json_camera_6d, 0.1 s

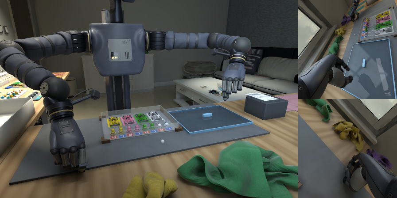R -186 184 483, 2 95 30, 53 25 -81, 0, tips 18 39 105, 18 64 109, 7 45 63, -10 43 57, -22 42 51. L 314 -10 735, 1 95 31, 54 -26 80, 7, tips 15 -31 125, 16 -63 126, 6 -43 74, -10 -40 66, -21 -39 59. Base. Camera 324, -2 -95 -30
{"right": {"position": [-0.186, 0.184, 0.483], "rotation": [0.846, -0.176, 0.503, 0.532, 0.247, -0.810], "gripper": 0.000, "thumb": [0.018, 0.039, 0.105], "index": [0.018, 0.064, 0.109], "middle": [0.007, 0.045, 0.063], "ring": [-0.010, 0.043, 0.057], "little": [-0.022, 0.042, 0.051]}, "left": {"position": [0.314, -0.010, 0.735], "rotation": [-0.839, -0.158, 0.520, 0.544, -0.264, 0.797], "gripper": 0.007, "thumb": [0.015, -0.031, 0.125], "index": [0.016, -0.063, 0.126], "middle": [0.006, -0.043, 0.074], "ring": [-0.010, -0.040, 0.066], "little": [-0.021, -0.039, 0.059]}, "base": [0.000, 0.000, 0.000]}

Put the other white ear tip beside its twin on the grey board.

{"right": {"position": [-0.188, 0.181, 0.487], "rotation": [0.846, -0.177, 0.503, 0.533, 0.246, -0.810], "gripper": 0.000, "thumb": [0.018, 0.039, 0.105], "index": [0.019, 0.058, 0.106], "middle": [0.007, 0.044, 0.065], "ring": [-0.010, 0.043, 0.057], "little": [-0.021, 0.041, 0.052]}, "left": {"position": [0.314, -0.010, 0.736], "rotation": [-0.839, -0.157, 0.521, 0.544, -0.263, 0.797], "gripper": 0.007, "thumb": [0.014, -0.031, 0.125], "index": [0.016, -0.062, 0.126], "middle": [0.007, -0.043, 0.073], "ring": [-0.010, -0.040, 0.066], "little": [-0.021, -0.039, 0.059]}, "base": [0.000, 0.000, 0.000]}
